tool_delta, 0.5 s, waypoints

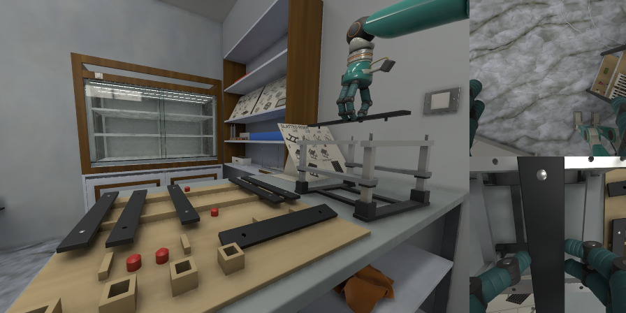R 358 -69 500, -1 100 0, -92 -1 -38, 31, tips 0 -25 145, 12 23 146, -12 23 146. L -614 -169 -143, -19 96 18, 70 0 71, 126, tips 0 75 145, 12 -74 147, -12 -74 147. Base. Head -46 6. Camera 185, 0 10 100, 100 0 0

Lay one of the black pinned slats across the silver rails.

R529405523501500500485t500512496i500491498m500490497 L500499500500500499500 B500500500 E500501
